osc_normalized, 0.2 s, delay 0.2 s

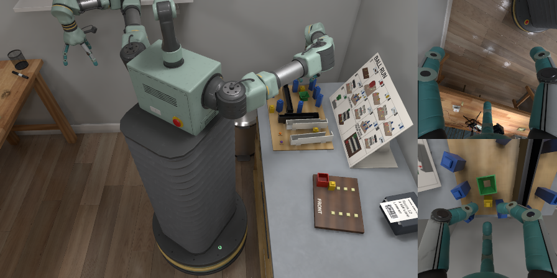R 621 -249 117, -1 1 -100, -5 100 1, 36, tips 0 -26 147, 23 13 146, -23 13 147. L 50 608 279, 0 0 -100, 0 -100 0, 142, tips 0 82 147, 71 -41 147, -71 -41 147. Base. Camera -608 -653 1170, 49 42 -77, 58 -81 -7

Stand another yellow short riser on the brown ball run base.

[0.004, -0.002, -0.003, 0.000, 0.000, 0.000, 0.49, 0.000, 0.000, 0.000, 0.000, 0.000, 0.000, 0.000, 0.000, 0.000, -0.001, -0.004, 0.002, 0.000, 0.000, 0.000, -1.00, 0.000, 0.000, 0.000, 0.000, 0.000, 0.000, 0.000, 0.000, 0.000, 0.000, 0.000, 0.000]
